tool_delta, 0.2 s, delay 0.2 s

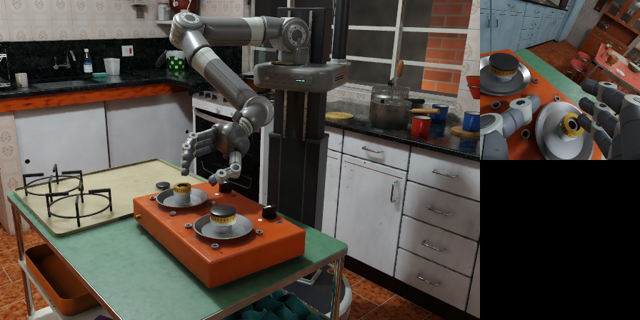R -92 374 1079, -52 38 -76, -84 -38 39, 58, tips 0 -42 175, 30 40 178, 0 39 178, -30 40 178. Base. Camera 545, 0 31 95, 100 -1 0

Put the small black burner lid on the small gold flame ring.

R434565460492497503501t500500500i500500499m500500500r500500500 B500500500
